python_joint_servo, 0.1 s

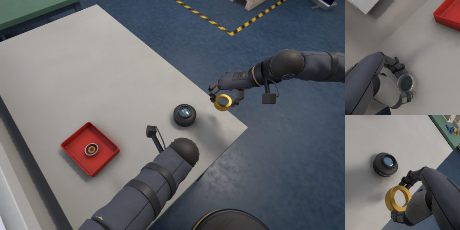R joints 95 55 -91 108 78 -58 25, 559 -181 944, 0 0 -100, 85 53 0, 53, tips 15 13 124, 23 80 125, 6 80 125, -11 43 56, -22 42 51. L joints 107 25 -120 105 92 -101 167, 475 189 871, 0 0 -100, 3 -100 0, 36, tips 15 -21 124, 24 -72 125, 6 -72 125, -10 -40 63, -21 -39 56. Torso joints 612. Camera 376 189 1458, 40 -32 -86, -59 -81 3
right.servo_j([1.650, 0.959, -1.587, 1.883, 1.369, -1.007, 0.434])
right.gripper.move(0.053)
right.move_thumb(0.015, 0.013, 0.124)
right.move_index(0.023, 0.080, 0.125)
right.move_middle(0.006, 0.080, 0.125)
right.move_ring(-0.011, 0.043, 0.056)
right.move_little(-0.022, 0.042, 0.051)
left.servo_j([1.874, 0.441, -2.089, 1.840, 1.600, -1.761, 2.911])
left.gripper.move(0.036)
left.move_thumb(0.015, -0.021, 0.124)
left.move_index(0.024, -0.072, 0.125)
left.move_middle(0.006, -0.072, 0.125)
left.move_ring(-0.010, -0.040, 0.063)
left.move_little(-0.021, -0.039, 0.056)
torso.move(0.612)

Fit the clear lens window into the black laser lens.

right.servo_j([1.649, 0.960, -1.586, 1.883, 1.370, -1.006, 0.432])
right.gripper.move(0.038)
right.move_thumb(0.015, 0.031, 0.122)
right.move_index(0.022, 0.072, 0.124)
right.move_middle(0.006, 0.072, 0.124)
right.move_ring(-0.010, 0.043, 0.056)
right.move_little(-0.022, 0.041, 0.051)
left.servo_j([1.886, 0.411, -2.068, 1.815, 1.605, -1.773, 2.859])
left.gripper.move(0.021)
left.move_thumb(0.016, -0.042, 0.119)
left.move_index(0.022, -0.060, 0.123)
left.move_middle(0.006, -0.061, 0.122)
left.move_ring(-0.010, -0.040, 0.060)
left.move_little(-0.020, -0.040, 0.055)
